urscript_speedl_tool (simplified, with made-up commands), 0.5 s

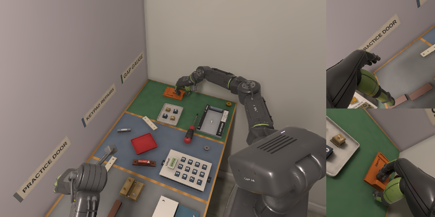R 117 919 1022, 4 99 13, -93 -1 37, 30, tips 15 24 124, 24 69 125, 6 69 125, -10 40 66, -21 39 59. L -257 703 327, 0 100 0, 89 0 -46, 96, tips 15 12 123, 21 -106 124, 4 -106 125, -13 -107 122, -28 -104 102. Base. Camera 1803, 0 71 70, 100 0 0

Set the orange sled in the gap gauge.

right: speedl(in_tool([-0.001, -0.001, -0.008, 0.00, 0.00, 0.00]), a=5)
right: rq_move(206)
right: set_thumb([0.000, 0.005, 0.000])
right: set_index([0.000, 0.007, 0.000])
right: set_middle([0.000, -0.012, 0.000])
right: set_ring([0.000, 0.000, 0.000])
right: set_little([0.000, 0.000, 0.000])
left: speedl(in_tool([0.000, 0.000, 0.000, 0.00, 0.00, 0.00]), a=5)
left: rq_move(0)
left: set_thumb([0.000, 0.000, 0.000])
left: set_index([0.000, 0.000, 0.000])
left: set_middle([0.000, 0.000, 0.000])
left: set_ring([0.000, 0.000, 0.000])
left: set_little([0.000, 0.000, 0.000])
set_base([0.000, 0.000, 0.000])
